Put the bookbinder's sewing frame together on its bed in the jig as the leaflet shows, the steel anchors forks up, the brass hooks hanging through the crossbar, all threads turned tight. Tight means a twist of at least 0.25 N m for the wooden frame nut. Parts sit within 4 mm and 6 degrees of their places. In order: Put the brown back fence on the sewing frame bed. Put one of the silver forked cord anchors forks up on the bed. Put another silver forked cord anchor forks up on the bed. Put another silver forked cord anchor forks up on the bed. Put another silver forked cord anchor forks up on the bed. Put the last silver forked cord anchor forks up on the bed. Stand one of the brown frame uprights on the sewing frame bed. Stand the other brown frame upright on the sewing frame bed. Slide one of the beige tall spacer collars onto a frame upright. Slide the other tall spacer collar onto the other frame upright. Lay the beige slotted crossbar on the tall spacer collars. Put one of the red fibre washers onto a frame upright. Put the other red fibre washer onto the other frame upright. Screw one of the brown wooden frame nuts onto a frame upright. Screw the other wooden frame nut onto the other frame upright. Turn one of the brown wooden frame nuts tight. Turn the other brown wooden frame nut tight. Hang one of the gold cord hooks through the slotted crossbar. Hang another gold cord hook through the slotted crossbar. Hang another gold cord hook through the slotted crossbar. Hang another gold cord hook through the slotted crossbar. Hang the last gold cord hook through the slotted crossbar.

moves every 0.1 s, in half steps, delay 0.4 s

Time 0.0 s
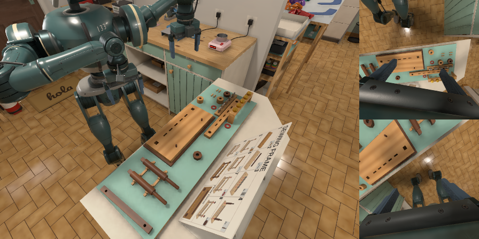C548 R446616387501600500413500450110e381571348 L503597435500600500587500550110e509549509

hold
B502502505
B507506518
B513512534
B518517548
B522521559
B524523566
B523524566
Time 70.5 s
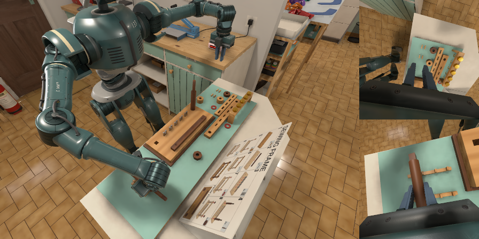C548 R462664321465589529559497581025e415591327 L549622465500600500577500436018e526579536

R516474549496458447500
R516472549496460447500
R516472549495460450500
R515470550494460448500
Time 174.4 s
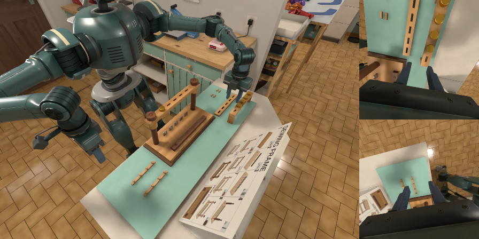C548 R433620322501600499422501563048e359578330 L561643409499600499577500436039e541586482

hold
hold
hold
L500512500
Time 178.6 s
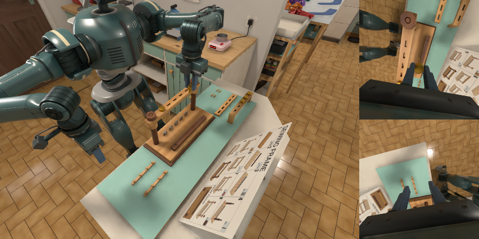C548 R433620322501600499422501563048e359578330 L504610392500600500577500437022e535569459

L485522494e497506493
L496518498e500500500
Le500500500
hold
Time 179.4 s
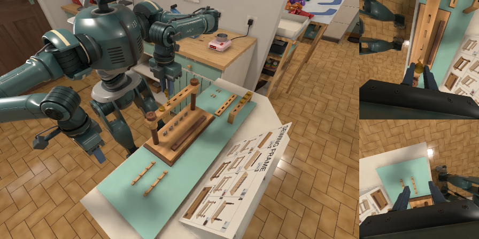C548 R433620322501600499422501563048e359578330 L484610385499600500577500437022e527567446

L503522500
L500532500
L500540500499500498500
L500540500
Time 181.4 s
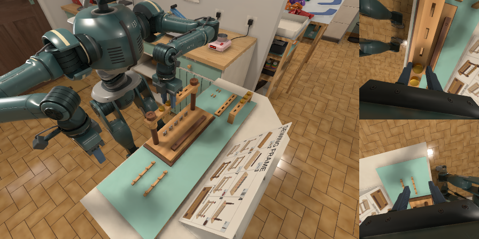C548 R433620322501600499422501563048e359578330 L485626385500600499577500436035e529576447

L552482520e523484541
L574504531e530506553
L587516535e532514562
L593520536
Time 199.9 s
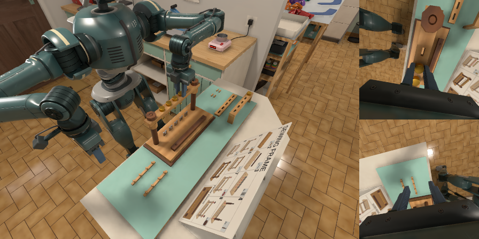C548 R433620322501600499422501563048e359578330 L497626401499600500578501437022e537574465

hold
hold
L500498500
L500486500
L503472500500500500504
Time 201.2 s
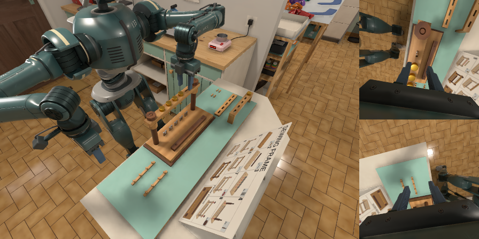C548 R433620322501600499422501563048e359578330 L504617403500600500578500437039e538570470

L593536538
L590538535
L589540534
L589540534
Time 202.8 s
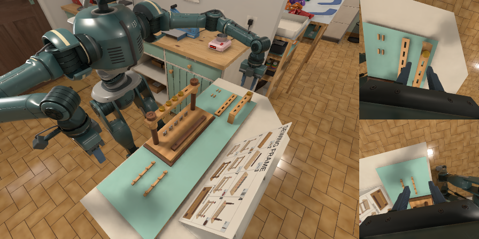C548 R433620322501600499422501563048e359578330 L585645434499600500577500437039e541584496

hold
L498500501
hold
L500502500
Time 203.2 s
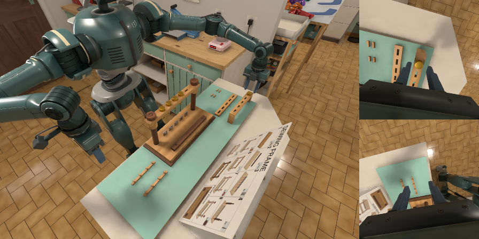C548 R433620322501600499422501563048e359578330 L590652436500600500577500437039e541587493

L499512498
L499524498500502500500
L500526500
L500522500
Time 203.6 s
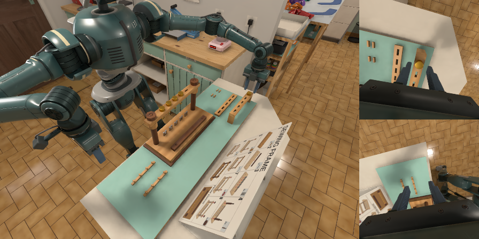C548 R433620322501600499422501563048e359578330 L590652436500600500577500437039e541587493

L500514500
hold
hold
L500498500500500500460
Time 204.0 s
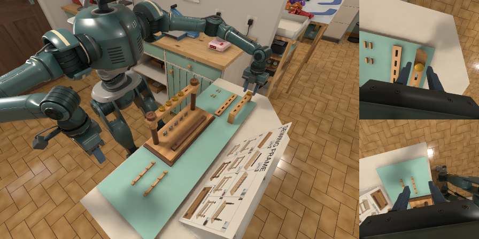C548 R433620322501600499422501563048e359578330 L590656436500600500577500436039e541589493

hold
hold
hold
hold
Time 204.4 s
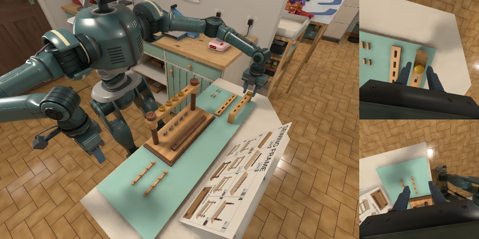C548 R433620322501600499422501563048e359578330 L590658436500600500577500436039e541590492

hold
L501498502
L501488502
L500472500
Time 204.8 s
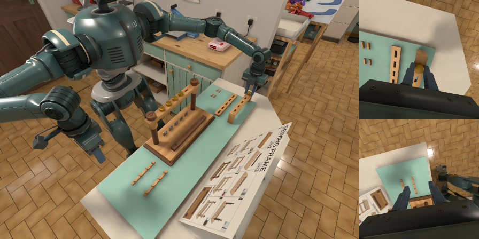C548 R433620322501600499422501563048e359578330 L590657436500600500577500436022e541590492

L500454500
L499440498e501470507
L499432498e501462507
L494434499e499470508
L481438492
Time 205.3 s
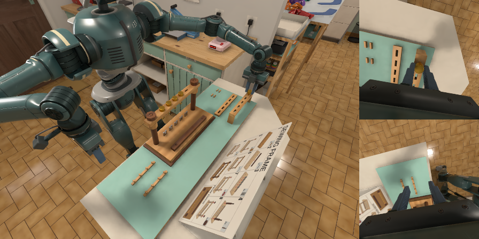C548 R433620322501600499422501563048e359578330 L590653436500600500577500436022e541589493

L465444482
L441450468
L422452457
L415454455
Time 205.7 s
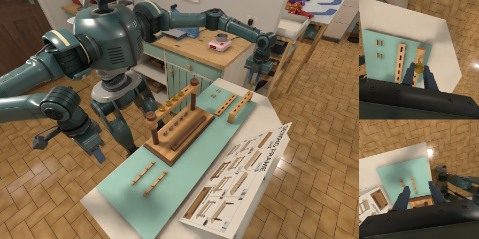C548 R433620322501600499422501563048e359578330 L589639436500600500577499436022e541582494

L414456454e500478490
L413454452e499472483
L413454452
L413454452
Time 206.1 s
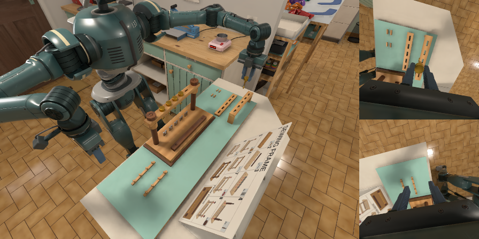C548 R433620322501600499422501563048e359578330 L575627428501600500577499436022e541578496

L413454452
L411458456
L409462463
L403470473
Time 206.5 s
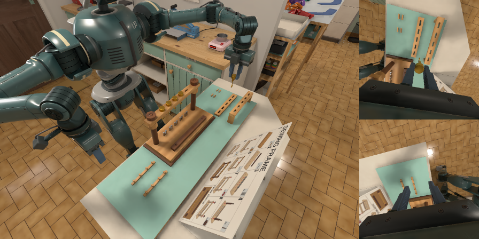C548 R433620322501600499422501563048e359578330 L555617418500600500577500436022e541573493

L400480481e494478474
L396488489
L395494497
L409502502
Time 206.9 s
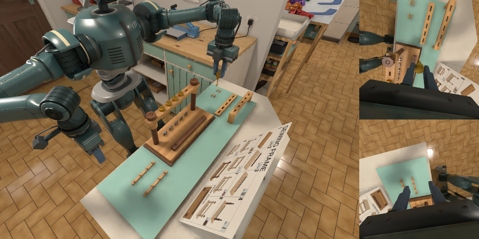C548 R433620322501600499422501563048e359578330 L535608409500600500577500436022e540569484

L427508502
L456518502
L480526501
L494518499
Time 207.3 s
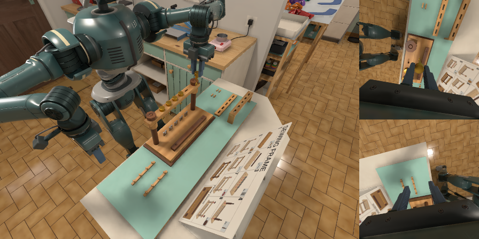C548 R433620322501600499422501563048e359578330 L512606408500600500577500436022e539565478

L500506500
hold
hold
L502506499
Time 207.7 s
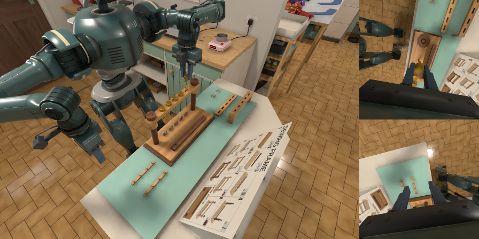C548 R433620322501600499422501563048e359578330 L503610408499600500577500436022e539566474

L502514499500498500500
L500518500
L500520500
L500528500
L500538500
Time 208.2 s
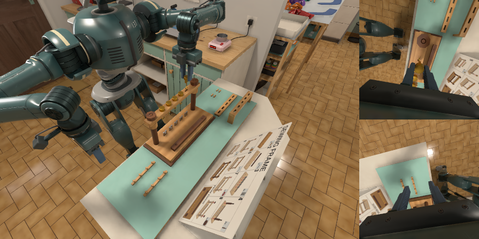C548 R433620322501600499422501563048e359578330 L504611408499600500577500436022e539567474

L501540502e501512502
L502534499
L500526500499500498500
L500520500
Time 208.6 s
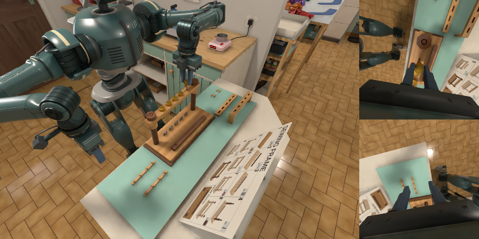C548 R433620322501600499422501563048e359578330 L504617408499600500577500437022e539569474

L500514500
L500512500
hold
hold
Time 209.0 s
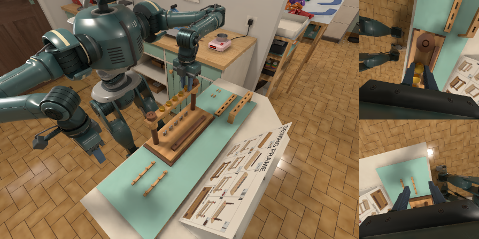C548 R433620322501600499422501563048e359578330 L504624408500600499577500437022e540572475

L502502499500500500513
hold
hold
hold
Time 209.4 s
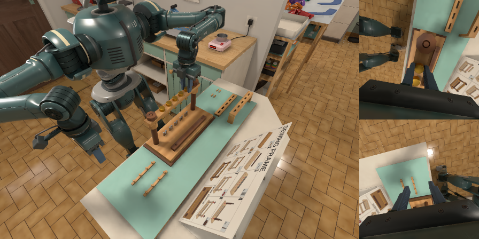C548 R433620322501600499422501563048e359578330 L504626408500600499577500437022e540574475

L498498501
L498488501
L500474500
L500458500
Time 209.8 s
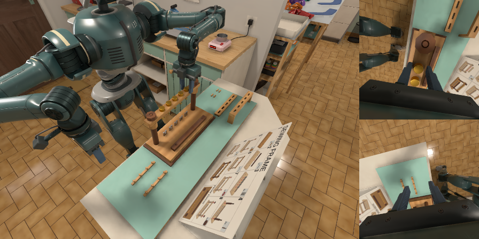C548 R433620322501600499422501563048e359578330 L504626408500600499577500437035e540574475

L501450502
L509464511499500498500
L520484525
L538498547
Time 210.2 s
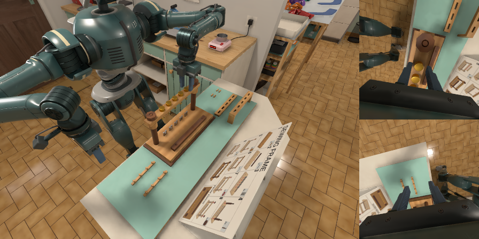C548 R433620322501600499422501563048e359578330 L504622408500600499577500437035e540572475

L551506564
L559508576501500502500e502508596
L562508581
L562508581
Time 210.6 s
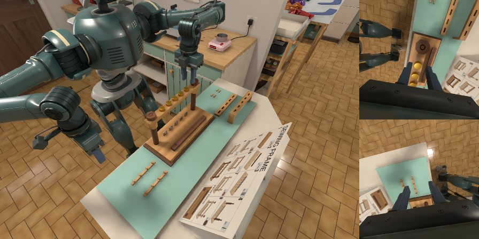C548 R433620322501600499422501563048e359578330 L507616412501600499577499437035e540569478

L562510581
L562508581
L562508581
L564508582503500500500
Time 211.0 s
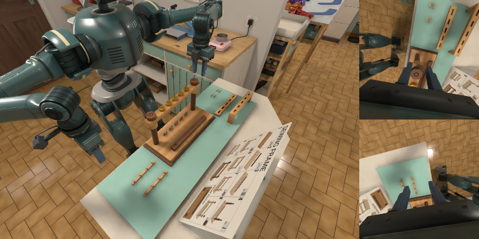C548 R433620322501600499422501563048e359578330 L520618429500600499577499437035e540572499

L562508581
L560508575
L551508564
L538506547
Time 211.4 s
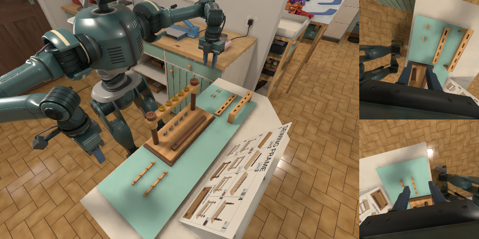C548 R433620322501600499422501563048e359578330 L535619447500600499577499437035e535576520

L523504528
L510502512
L503500503
hold
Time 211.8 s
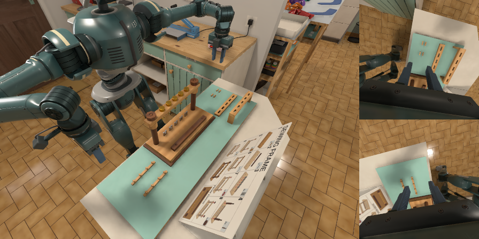C548 R433620322501600499422501563048e359578330 L547621463500600500577500437035e528578533

hold
hold
hold
hold
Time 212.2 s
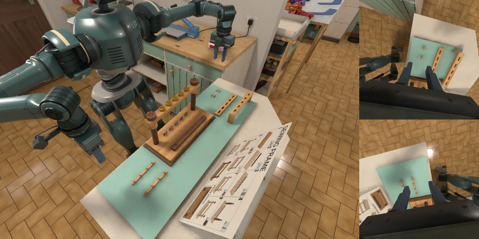C548 R433620322501600499422501563048e359578330 L549622465500600500577500437035e526579536

hold
hold
hold
hold
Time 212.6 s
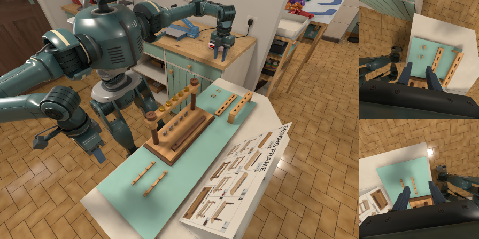C548 R433620322501600499422501563048e359578330 L549621465500600500577500437035e526579536

hold
hold
hold
hold
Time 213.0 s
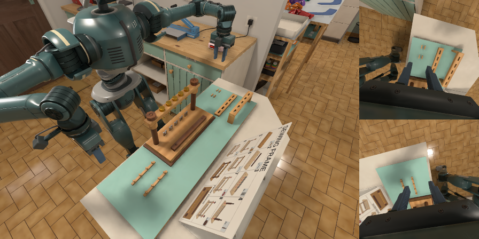C548 R433620322501600499422501563048e359578330 L549621465500600500577500437035e526579536

done
